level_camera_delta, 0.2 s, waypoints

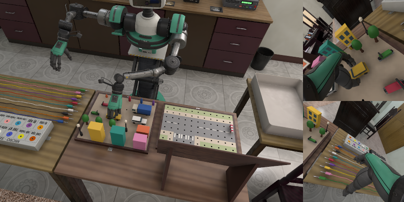R -490 767 994, 0 100 -1, -37 -1 -93, 96, tips 15 -12 123, 21 106 124, 4 106 125, -13 107 122, -28 104 102. L -177 936 752, -1 100 -1, 18 1 98, 45, tips 15 -16 124, 23 -77 125, 6 -77 125, -10 -40 66, -21 -39 60. Base. Camera 1790, 4 73 68, 100 -5 0

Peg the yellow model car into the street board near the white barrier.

R500500500t500500500i500500500r500500500l500500500 L500512500500500500491t500495500i500504500m500505500r500500500l500500500
